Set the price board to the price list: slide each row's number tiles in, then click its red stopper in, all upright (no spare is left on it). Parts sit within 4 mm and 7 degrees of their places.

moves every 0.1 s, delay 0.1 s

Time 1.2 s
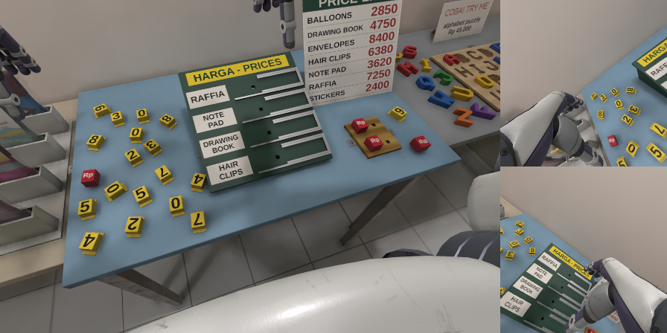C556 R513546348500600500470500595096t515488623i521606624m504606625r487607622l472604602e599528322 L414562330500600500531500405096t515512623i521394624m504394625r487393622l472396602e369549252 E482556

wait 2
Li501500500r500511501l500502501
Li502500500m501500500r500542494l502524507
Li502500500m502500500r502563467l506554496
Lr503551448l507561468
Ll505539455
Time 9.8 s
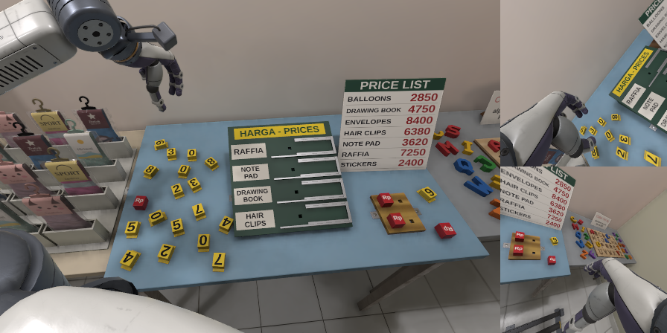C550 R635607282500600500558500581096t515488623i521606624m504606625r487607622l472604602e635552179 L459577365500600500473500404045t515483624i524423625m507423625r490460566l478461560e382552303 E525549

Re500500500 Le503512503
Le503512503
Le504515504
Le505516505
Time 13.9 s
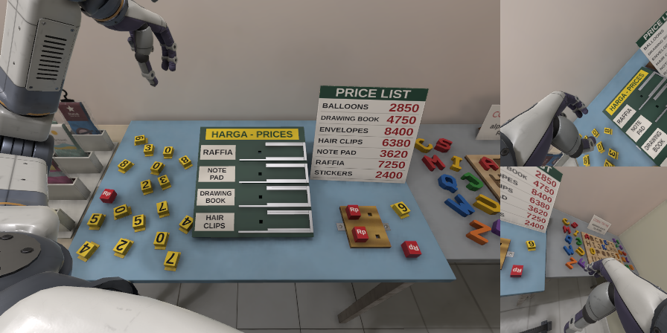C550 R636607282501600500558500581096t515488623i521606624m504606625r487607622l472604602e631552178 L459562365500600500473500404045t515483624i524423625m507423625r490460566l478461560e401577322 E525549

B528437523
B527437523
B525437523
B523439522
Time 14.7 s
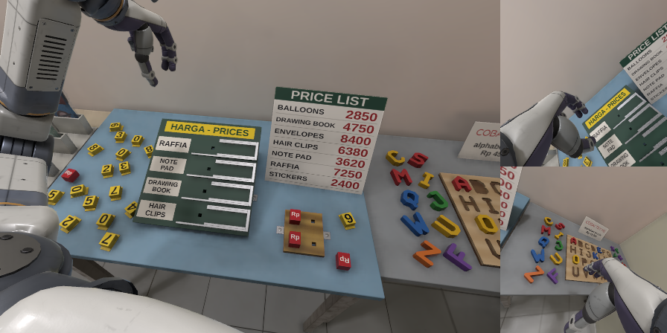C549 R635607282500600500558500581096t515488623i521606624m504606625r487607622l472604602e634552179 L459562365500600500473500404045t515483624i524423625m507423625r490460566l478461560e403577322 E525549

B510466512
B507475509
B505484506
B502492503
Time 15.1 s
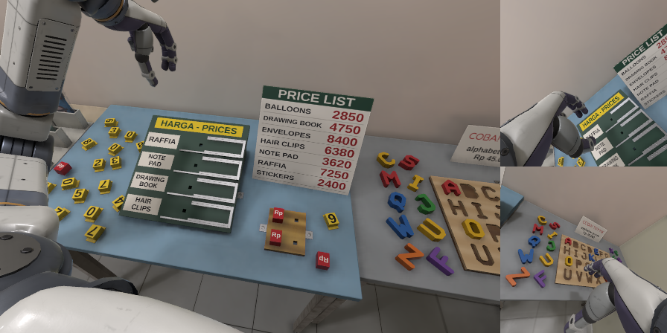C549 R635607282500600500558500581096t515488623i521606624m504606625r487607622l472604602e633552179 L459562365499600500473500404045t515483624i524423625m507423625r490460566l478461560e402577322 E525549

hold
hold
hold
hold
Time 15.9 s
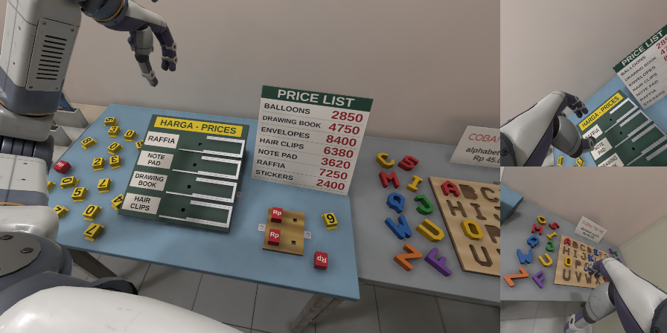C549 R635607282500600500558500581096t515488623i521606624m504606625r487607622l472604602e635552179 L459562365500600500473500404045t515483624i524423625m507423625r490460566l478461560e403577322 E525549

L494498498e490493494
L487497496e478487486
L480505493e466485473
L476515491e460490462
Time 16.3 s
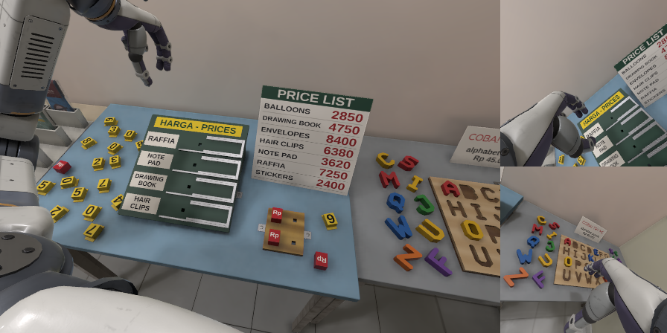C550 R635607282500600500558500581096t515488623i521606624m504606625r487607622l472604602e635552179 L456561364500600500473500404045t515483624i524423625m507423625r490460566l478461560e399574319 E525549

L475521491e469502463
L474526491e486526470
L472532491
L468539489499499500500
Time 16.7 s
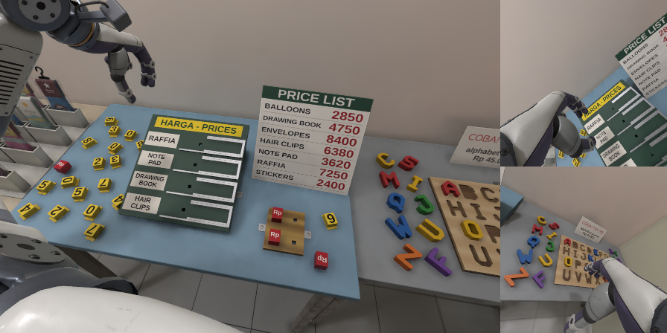C549 R635607282500600500558500581096t515488623i521606624m504606625r487607622l472604602e635552179 L444573360500600501473501404045t515483624i524423625m507423625r490460566l478461560e388582303 E525549

L463544488
L459550485e507552451
L457553484500499501500e497536437
L458553485500498501500e497527435
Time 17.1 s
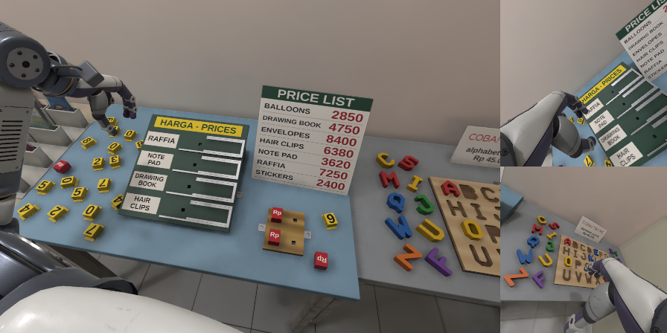C550 R635607282500600500558500581096t515488623i521606624m504606625r487607622l472604602e635552179 L429592355501600500474501403045t515483624i524423625m507423625r490460566l478461560e390602284 E525549

L458553486e506527441
L459553486e515528447
L460553486500499501500
L461553486
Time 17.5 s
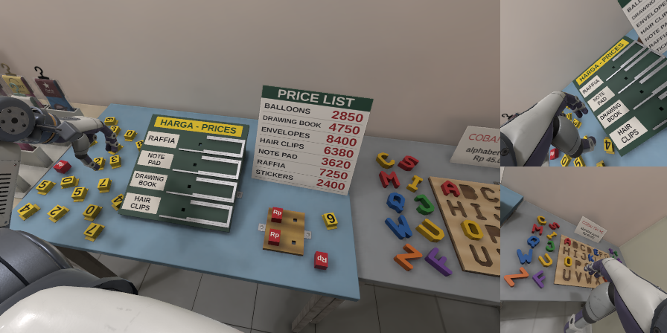C550 R635607282500600500558500581096t515488623i521606624m504606625r487607622l472604602e635552179 L413611350501600500475500403045t515483624i524423625m507423625r490460566l478461560e393610266 E525549

L461554486500499500500
L462553486
L464550488500499500500
L469546489
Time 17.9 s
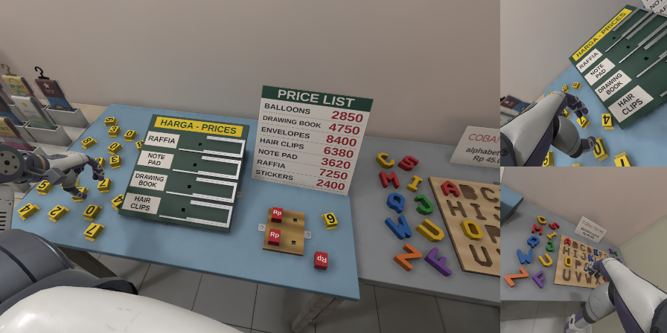C549 R635607282500600500558500581096t515488623i521606624m504606625r487607622l472604602e635552179 L398633345501600500476500403045t515483624i524423625m507423625r490460566l478461560e399617250 E525549

L477535492
L487523495
L494511498
L499504500
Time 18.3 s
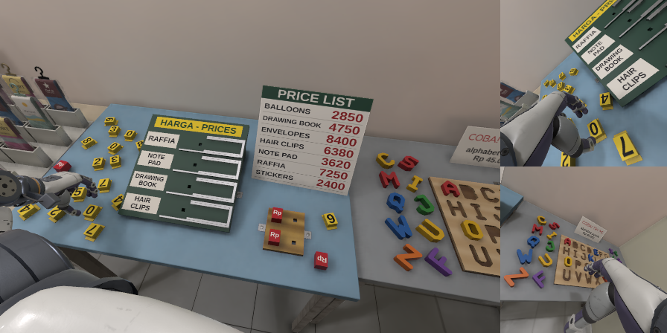C549 R636607282500600500558500581096t515488623i521606624m504606625r487607622l472604602e635552179 L389646342501600500477500403045t515483624i524423625m507423625r490460566l478461560e402618244 E525549

hold
hold
hold
L500504500
L500510500
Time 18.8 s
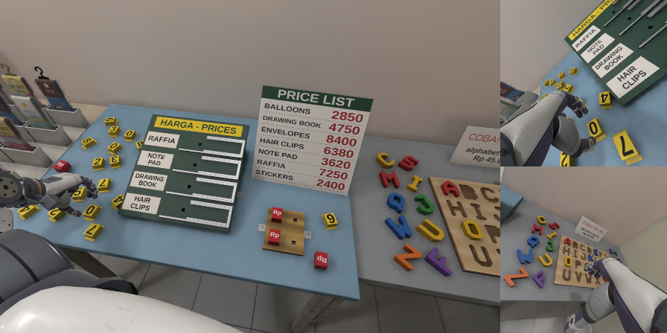C550 R635607282500600500558500581096t515488623i521606624m504606625r487607622l472604602e635552179 L389646342500600500477500403045t515483624i524423625m507423625r490460566l478461560e403618243 E525549

L501515500
L501516501t500497500i500504500m500503500
L500513500t500491499r500500499l501500499
L500509500t500496500i500504500m500504500r499500500l501500500
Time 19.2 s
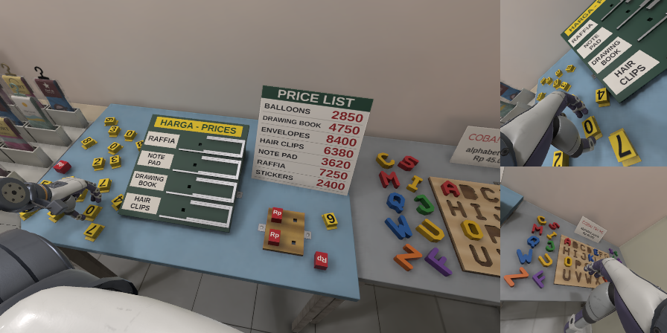C550 R635607282500600500558500581096t515488623i521606624m504606625r487607622l472604602e635552179 L389652342500600500477500403042t515482624i524425625m507424625r490460566l478461560e404620243 E525549

L500505500t500497500i500505500m500504500
Lt500498501m500504500
Li500504500m500504500
Lt500501500i500501500m500501500r501500500
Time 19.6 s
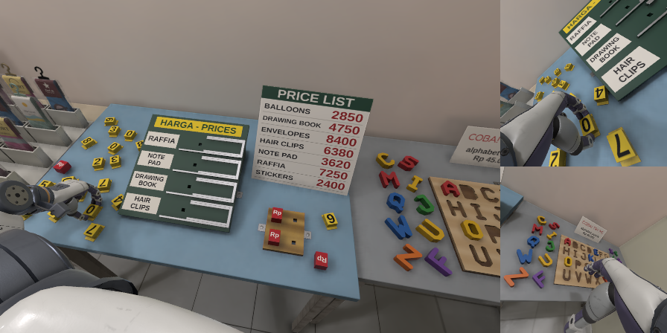C549 R635607282500600500558500581096t515488623i521606624m504606625r487607622l472604602e635552179 L389654342500600500477500403033t515477625i524430625m507430625r490460566l479461560e405620243 E525549

Lt501487497i499506499m499505499r501500499l500500499
Lt502474492i499512497m499511496r500500497l500500497
Lt503468489i498516496m499514495l501500497
L500499500t503472490r500500497
L501492501t503473491i498516495r500500497l501499497
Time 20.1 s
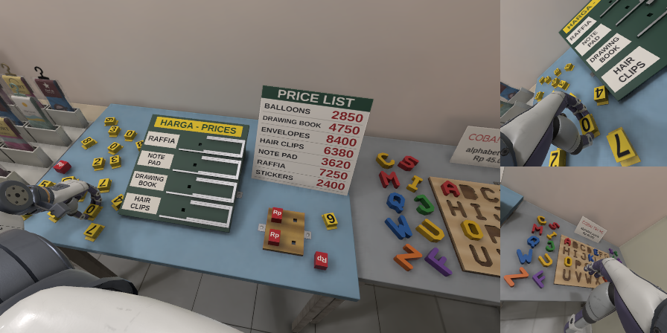C550 R635607282500600500558500581096t515488623i521606624m504606625r487607622l472604602e635552179 L389654342500600500477500403029t515474624i524431625m506430625r490460564l479461557e405620243 E525549

L504482503t502476493i499515496m500513496
L514471508501500500500t502479494i499513497m500511497r500500497l500500498
L525464515503500500500t501482495i499510497m500509497r500500497l500500498
L537464522505500499500t501485496i499508498m499507498l500500498
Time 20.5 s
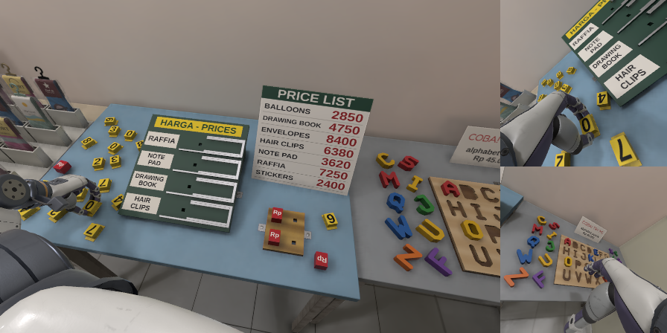C549 R636607282500600500558500581096t515488623i521606624m504606625r487607622l472604602e635552179 L392647343500600501477501403029t515475624i524431625m507431625r490460561l479460555e404619244 E525549

L545470527506499499500t501489497i499507498m500505498r500499497l500499498e508509522
L549476530507499499500t501490498i499506499
L551480530508499498500t501489498l500499499
L552484530509499498500t501484496i499508498m499507498r499499499l500499499
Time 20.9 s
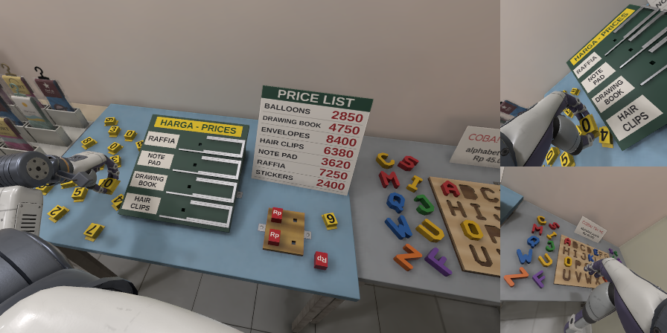C550 R635607282500600500558500581096t515488623i521606624m504606625r487607622l472604602e635552179 L409635354501600509478509403030t515476624i524431625m507431625r490459557l479460552e406622252 E525549

L552487530509499498500t502482496i499509498
L553488531509499498500i499510498m499508498r500498499l500499499
L553489531509499498500e529513528
L554490532509499498500e533513530
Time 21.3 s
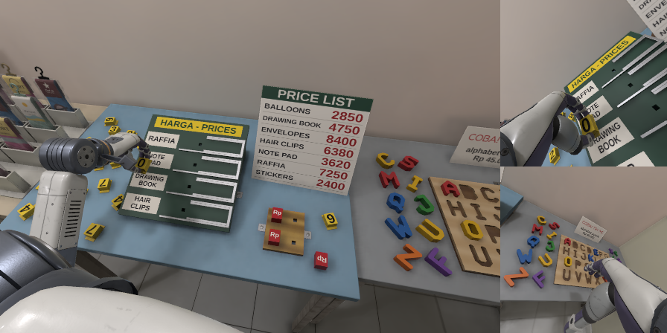C549 R635607282501600500558500581096t515488623i521606624m504606625r487607622l472604602e635552179 L430629366504598521480521404030t515475624i524431626m506431625r490458556l478459551e413626263 E525549

L552491532508499498500t501485497i499508498m500507498e534510530
L550493530506499498500t501487497i499507498m500506498
L545495527505499499500t501489497m500505498
L534499520503500499500t501490498i500506499m500504499
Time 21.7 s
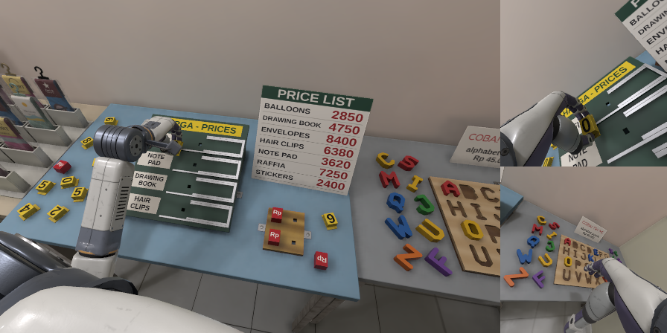C550 R635607282501600500558500581096t515488623i521606624m504606625r487607622l472604602e635552179 L454624381506595532482532407030t515476624i523432626m506431625r490457556l478458551e430631277 E525549

L522502513i500505499
L510502506t501486497i499507498m500505498
hold
hold
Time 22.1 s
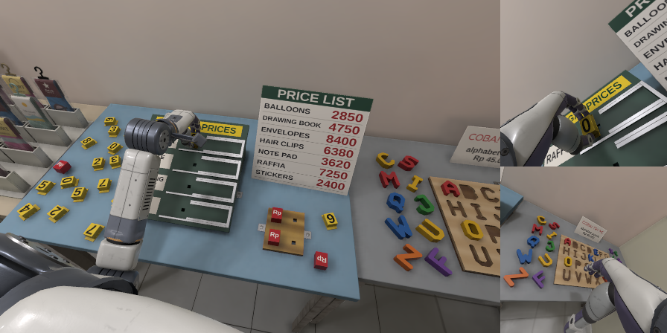C550 R635607282500600500558500581096t515488623i521606624m504606625r487607622l472604602e635552179 L462625385507594533482534408030t515476624i524432626m506431625r490457556l478458551e434631280 E525549

L499501499t501485497
Lt502483496i499508498m500507498
L501502500t502482496i499509498
L502505501500499500500t502483496
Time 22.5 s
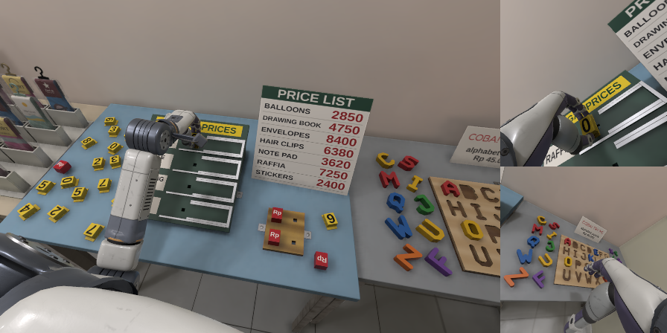C550 R635607282500600500558500581096t515488623i521606624m504606625r487607622l472604602e635552179 L462625385507594533482534408030t515476624i523432625m507431625r490457556l478458551e434631280 E525549

L504508501
L504509501t501485496i499508498
L504507500m499506498
L504504498t501486497
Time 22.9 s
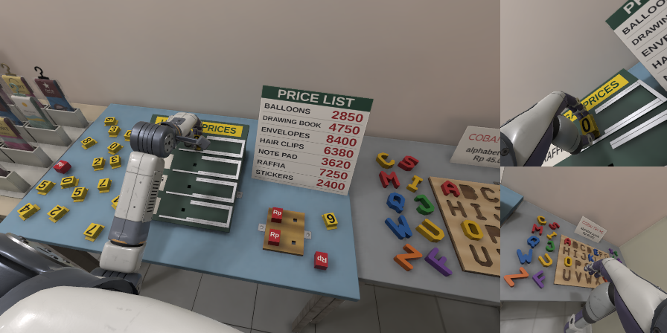C550 R635607282500600500558500581096t515488623i521606624m504606625r487607622l472604602e635552179 L463628386506594534483534408030t515476624i523431625m507431625r490457556l478458551e435632279 E525549

L506502497500499500500
L508502498t502485496m500507498
L511501499500500500500
L514501498
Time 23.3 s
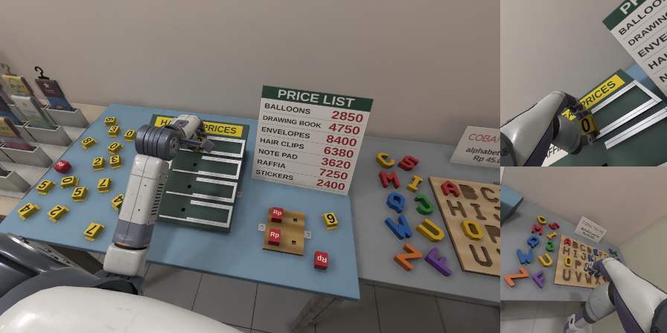C549 R635607282500600500558500581096t515488623i521606624m504606625r487607622l472604602e635552179 L466628385506594534484534407030t515476624i523431625m506431625r490457556l478458551e438633278 E525549

L520501497t502483496i500509498
L527500496t502482496m500508498
L531500495i499510498e507500503
L535501495e503499505
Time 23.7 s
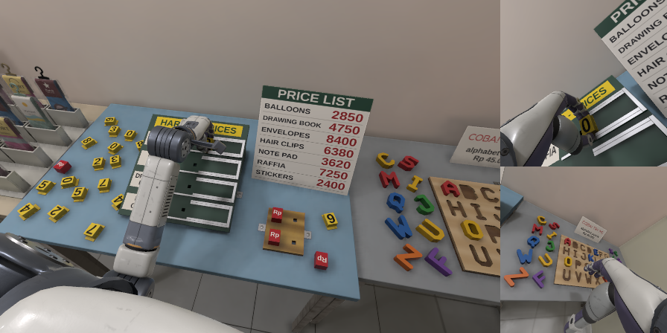C549 R636607282500600500558500581096t515488623i521606624m504606625r487607622l472604602e635552179 L474628384506594534484534408030t515476624i524432625m506431625r490457556l478458551e442633278 E525549

L535501495t502484496i499509498m500507498e499498508
L534501495t502486497i499507498m500506498e505499507
L528501495t502488497m500505498e506499506
L523501496t501489498i499506499e502498507
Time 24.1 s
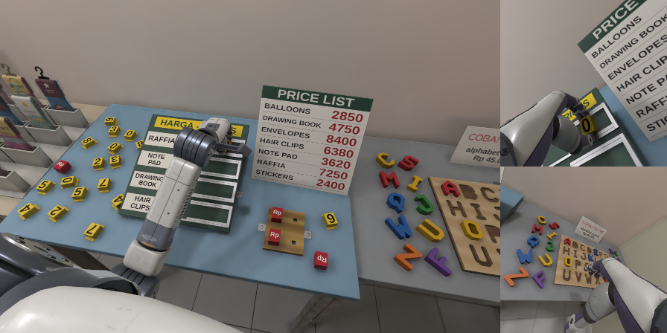C549 R635607282500600500558500581096t515488623i521606624m504606625r487607622l472604602e635552179 L487628381506594534484535408030t515476624i524432626m507431625r490457556l478458551e443633281 E525549

L515501498t500494499i500503499m500502499e497497507
Lt500499500i501500500m500500501e496498504
L501501500t500502500i500498500m500498500
Lt500504500i500496500m500496500
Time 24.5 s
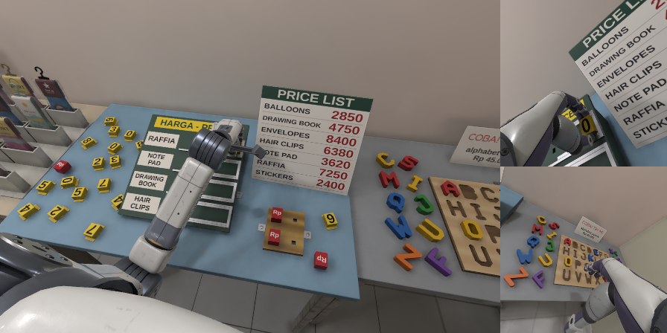C549 R636607282500600500558500581096t515488623i521606624m504606625r487607622l472604602e635552179 L494628380506594534484534408032t515477625i524431625m507430625r490457556l478458551e443632283 E525549

Lt500503500
Li500497500m500498500r500500501l500500501
L497497498t500504500i500494500m500496500r500500503l500502504
L492491495i500494500r500501503l500501503
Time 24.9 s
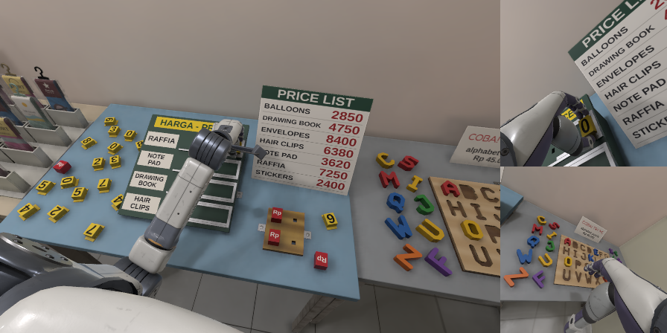C550 R635607282500600500558500581096t515488623i521606624m504606625r487607622l472604602e635552179 L494629380506594534484534408039t515480624i524427625m507427625r490457556l478458551e443632283 E525549

L479488492i500497500r500502507l501502505
L462489488499499500500r500501504l501500503
L447494486497498500500r499500504l500500503
L439500486496498500500r500500502l500500502
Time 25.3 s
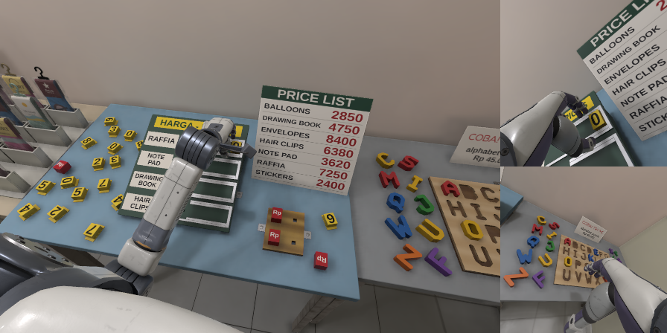C550 R635607282500600500558500581096t515488623i521606624m504606625r487607622l472604602e635552179 L485625377506594533484534407046t514483624i524423625m507423625r490459562l478460556e437632281 E525549

L436505488495497500500r500500502
L436507489494496500500
L435509489493495500500r500501501l501500501
L435510489493495500500r500501501
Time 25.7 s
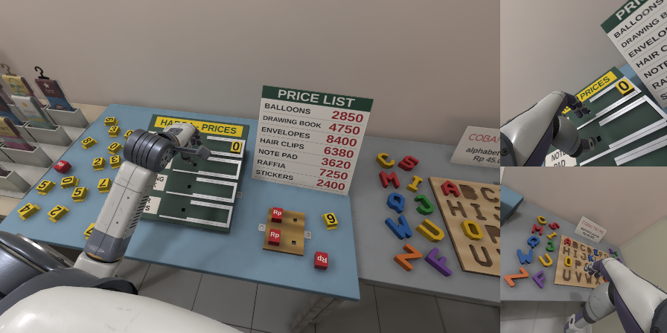C549 R636607282500600500558500581096t515488623i521606624m504606625r487607622l472604602e635552179 L460626371505596527488528405046t514484624i524423625m507423625r490459565l478460558e421629273 E525549

L436511490493495500500r500501501
L435512490493495501500l500501501
L437513491493495501500
L437513491493495501500
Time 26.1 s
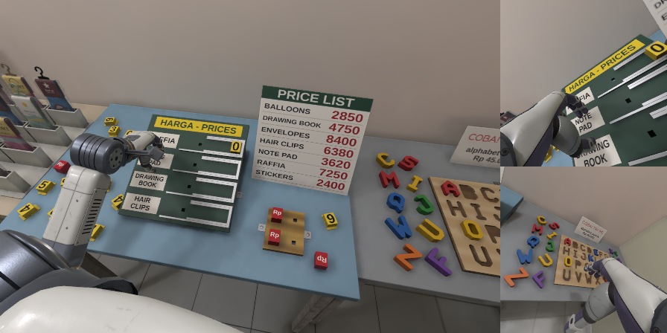C549 R635607282500600500558500581096t515488623i521606624m504606625r487607622l472604602e635552179 L433631367503598518495518402046t514484624i524423625m507423625r490460566l479461559e409624264 E525549

L436513490493495501500
L436513490493496501500
L436515490494496501500
L436515491494496501500
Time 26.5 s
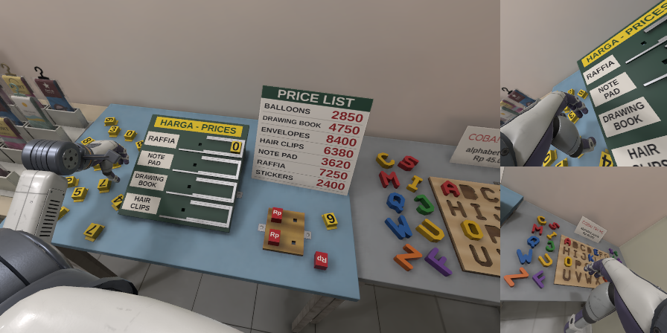C549 R635607282500600500558500581096t515488623i521606624m504606625r487607622l472604602e635552179 L407636363502600508501508400046t514484624i524423625m507423625r490460566l479461560e401618258 E525549

L438516490495496501500
L443515491496497501500
L455515493497498501500
L470512495
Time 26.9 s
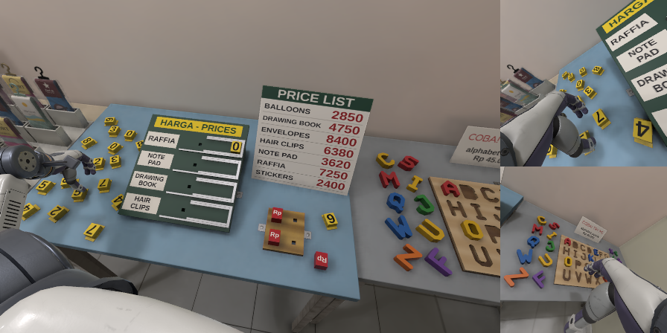C550 R635607282500600500558500581096t515488623i521606624m504606625r487607622l472604602e635552179 L382643359501600501506501400046t514484624i524423625m507423625r490460566l479461560e395613256 E525549

L484509497
L493505499
hold
hold
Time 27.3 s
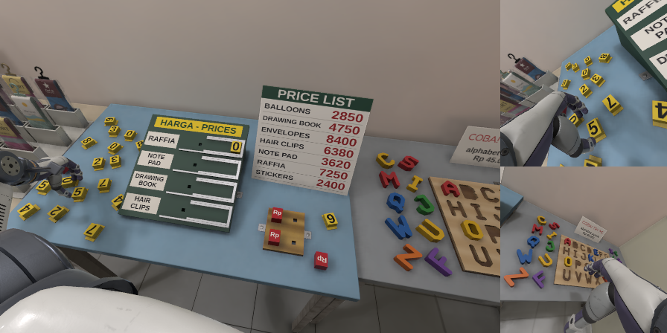C550 R635607282500600500558500581096t515488623i521606624m504606625r487607622l472604602e635552179 L373646358500600500507500400046t514484624i524423625m507423625r490460566l479461560e394612256 E525549

hold
L500504500
L501509499
L501514499
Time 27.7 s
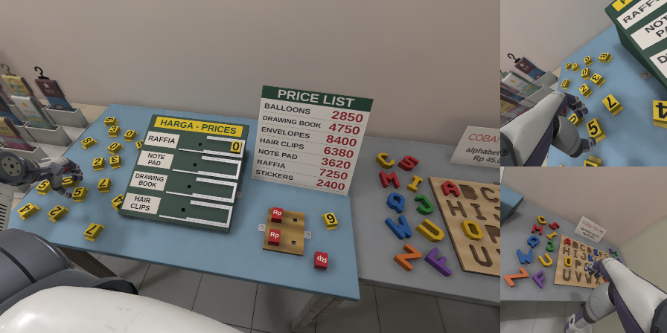C549 R635607282500600500558500581096t515488623i521606624m504606625r487607622l472604602e635552179 L373647358500600500507500400046t514484624i524423625m507423625r490460566l479461560e394612256 E525549

L500516500t501499500m499500500
L500514500t501490499i499505500m499504499r500500499l500499499
L500509500t500495500i500505500m500505500r500500501l500499500
L500505500t500496500i500505500
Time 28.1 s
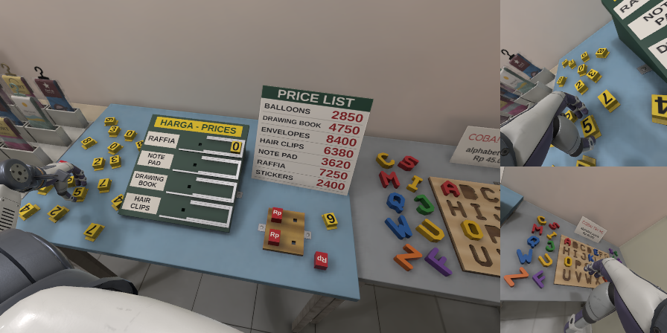C550 R635607282500600500558500581096t515488623i521606624m504606625r487607622l472604602e635552179 L373653358500600500507500400039t515479624i523425625m506425625r490460565l478461559e395614256 E525549

Lt500497500i500505500m500504500r500500501
Li500505500m500504500
Lt501490498i500505499m500505499r500500499l501500499
Lt502477493i499511497m499510496r500500497l500500498
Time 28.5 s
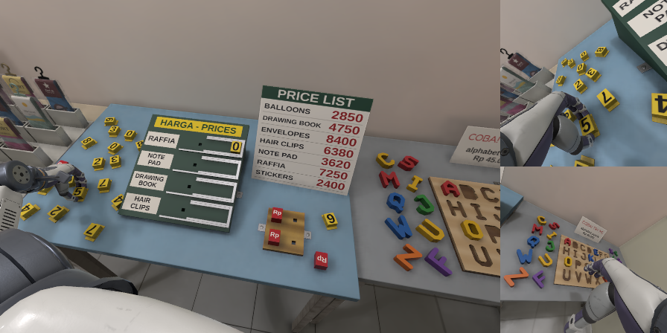C550 R635607282500600500558500581096t515488623i521606624m504606625r487607622l472604602e635552179 L373654358500600500507500400032t515477624i524431626m507430625r490460566l479460559e396614256 E525549

L501498500t503467488i498515495m499514494l501500497
L504491501t503470490i498514496m499513495r500500497
L509482503i498515496m500514496r500500497l501499498
L522474507502501500500t503473491i499514496m500513496r500500497l500500498
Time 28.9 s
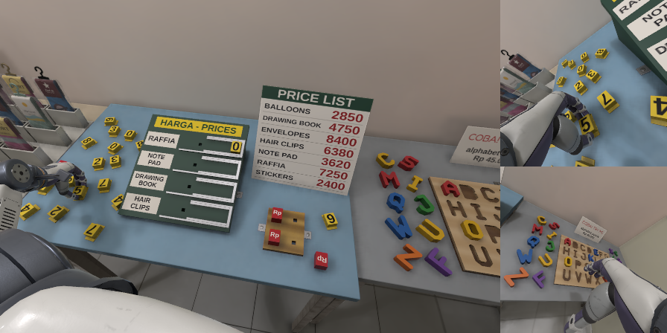C550 R635607282500600500558500581096t515488623i521606624m504606625r487607622l472604602e635552179 L375650358500600500507500400029t515474624i523431625m506431625r490460563l479460556e395614256 E525549

L537468511503503499500t502476493i499513497m500512497r500500497l500500498
L550468515505504499500t502480494i499510497m499510496r500500497l500500498
L557470517506505499500t501483495i499509498m499508497l500499498
L560475518507505499500t501486497i499507499m500507498r500499497l500499498
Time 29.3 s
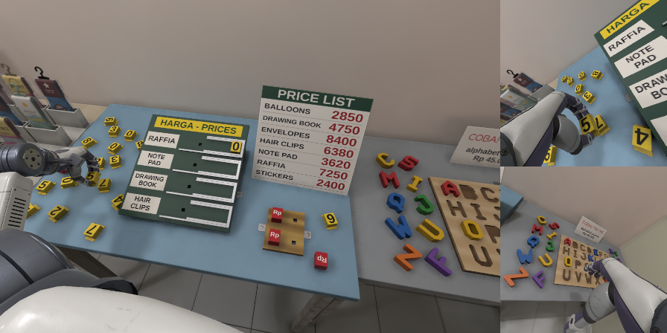C549 R635607282500600500558500581096t515488623i521606624m504606625r487607622l472604602e635552179 L390639363501600505503505400029t515475624i524431625m506431625r491460560l479460554e396614258 E525549

L561477518508506499500t501487497m500506498l500499498
L561479518509506499500l500499498
L563480518509507499500t501488497i499506498r499499499
L563481518509507499500
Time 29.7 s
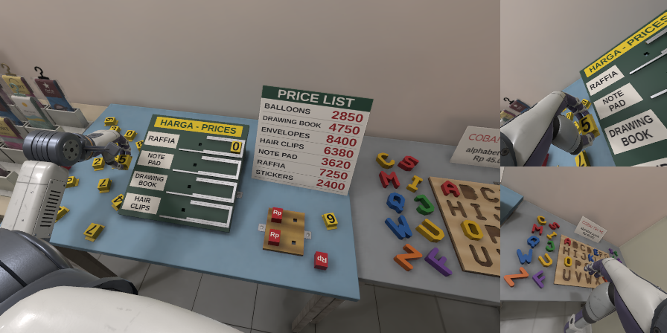C549 R635607282501600500558500581096t515488623i521606624m504606625r487607622l472604602e635552179 L415630370502599517495517402030t515475624i524431626m506431625r491459557l478458551e400618263 E525549

L563483519509506499500m500505498r499498499e521512523
L562486519508505500500t501485496i499508498m500507497e525512526
L564488520508505500500t502480495i499510498m500509497
L560494519507505500500t502478494i499511498m500510497
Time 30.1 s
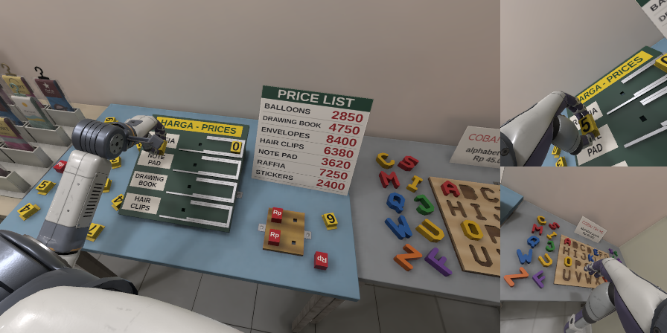C549 R635607282501600500558500581096t515488623i521606624m504606625r487607622l472604602e635552179 L441623378504596528487528405030t515475624i523431625m506431625r490458556l478458551e409622272 E525549

L554500518505504500500t502477493i499512497
L538507513t502478494
L523509509501501499500t501480495i499511497m499510497
L510508504t501482495i499509498m499509497
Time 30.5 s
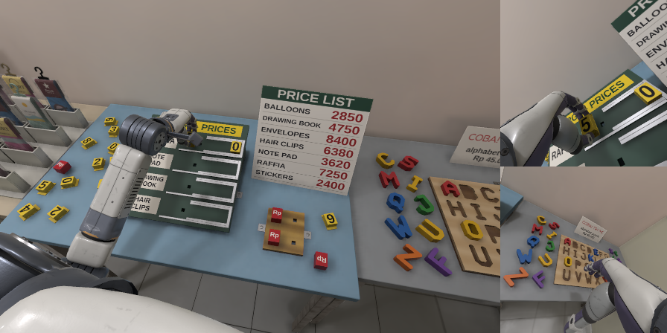C550 R635607282500600500558500581096t515488623i521606624m504606625r487607622l472604602e635552179 L461624385506594533483534407029t515475624i524431625m507431625r490458556l478458551e421626282 E525549

Lt501483496
Lt502485496i499507498m500507498
L499500500t501486496
Lt501487497m500506498
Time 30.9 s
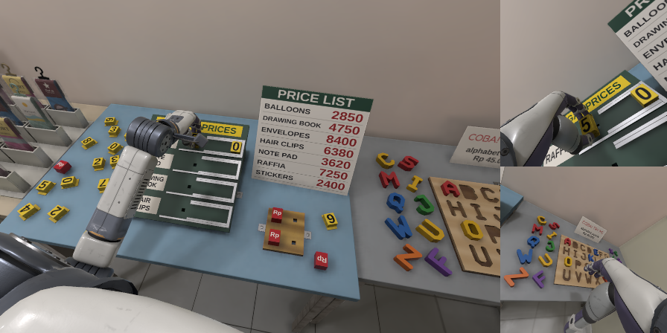C549 R635607282500600500558500581096t515488623i521606624m504606625r487607622l472604602e635552179 L463625385506594533483534408030t515475624i524431625m507431625r490458556l478458551e422627282 E525549

Lt501486497
Lt502482495i499509498m499508497
L502504500501500500500t502481495m499509497
L503507500t502480495i499510498
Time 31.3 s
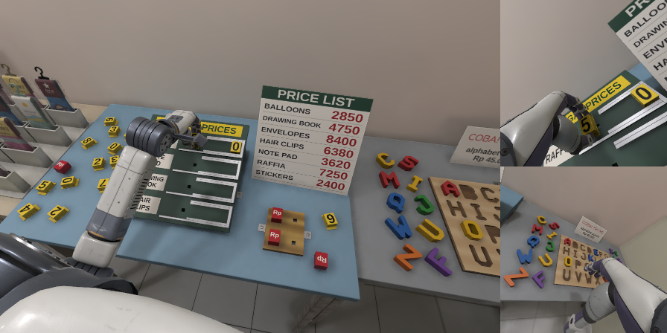C550 R635607282500600500558500581096t515488623i521606624m504606625r487607622l472604602e635552179 L462625385506594533483534408030t515475624i524431625m506431625r490458556l478458551e421627282 E525549

L504509500500500501500
L504507500
L505505499
L505503498t502483496i499509498m500508498
